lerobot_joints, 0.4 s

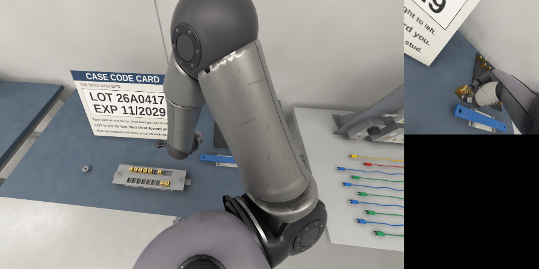R joints 142 -8 24 136 -99 -45 168, 372 -111 97, 0 -1 -100, 66 -75 1, 2, tips 13 30 105, 13 50 105, 6 38 53, -8 36 47. Torso joints 833. Base. Head -25 59. Camera 112 -29 640, 46 -21 -86, -42 -91 0
{"j1.pos": 141.8, "j2.pos": -7.6, "j3.pos": 24.2, "j4.pos": 135.9, "j5.pos": -98.8, "j6.pos": -45.1, "j7.pos": 167.6, "grip.pos": 2, "thumb_x.pos": 12.8, "thumb_y.pos": 29.6, "thumb_z.pos": 104.5, "index_x.pos": 13.0, "index_y.pos": 50.5, "index_z.pos": 105.3, "middle_x.pos": 5.6, "middle_y.pos": 37.6, "middle_z.pos": 53.1, "ring_x.pos": -8.2, "ring_y.pos": 35.6, "ring_z.pos": 46.7, "t1.pos": 833.4, "forward.pos": 0.0, "left.pos": 0.0, "turn_left.pos": 0.0, "pan.pos": -24.6, "tilt.pos": 59.4}

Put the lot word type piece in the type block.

{"j1.pos": 136.0, "j2.pos": -11.2, "j3.pos": 43.0, "j4.pos": 133.0, "j5.pos": -96.9, "j6.pos": -57.4, "j7.pos": 166.1, "grip.pos": 0, "thumb_x.pos": 13.7, "thumb_y.pos": 39.1, "thumb_z.pos": 101.7, "index_x.pos": 14.3, "index_y.pos": 41.1, "index_z.pos": 102.3, "middle_x.pos": 5.6, "middle_y.pos": 37.6, "middle_z.pos": 53.0, "ring_x.pos": -8.2, "ring_y.pos": 35.6, "ring_z.pos": 46.6, "t1.pos": 834.1, "forward.pos": 0.1, "left.pos": 0.0, "turn_left.pos": 0.0, "pan.pos": -24.6, "tilt.pos": 59.4}
